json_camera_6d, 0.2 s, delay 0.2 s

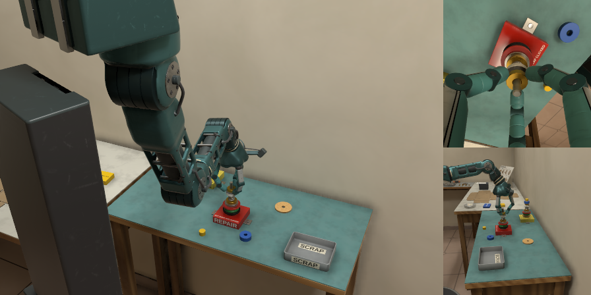R 31 121 1445, 2 87 50, -49 44 -75, 26, tips 0 -21 153, 18 10 153, -19 11 153. Base. Camera 949, -2 -87 -50
{"arm": {"position": [0.031, 0.121, 1.445], "rotation": [0.870, 0.234, -0.434, -0.493, 0.441, -0.750], "gripper": 0.026, "thumb": [0.000, -0.021, 0.153], "index": [0.018, 0.010, 0.153], "middle": [-0.019, 0.011, 0.153]}, "base": [0.000, 0.000, 0.000]}

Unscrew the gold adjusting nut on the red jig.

{"arm": {"position": [0.030, 0.122, 1.445], "rotation": [0.664, 0.366, -0.652, -0.748, 0.334, -0.574], "gripper": 0.037, "thumb": [0.000, -0.026, 0.152], "index": [0.022, 0.014, 0.152], "middle": [-0.023, 0.014, 0.152]}, "base": [0.000, 0.000, 0.000]}
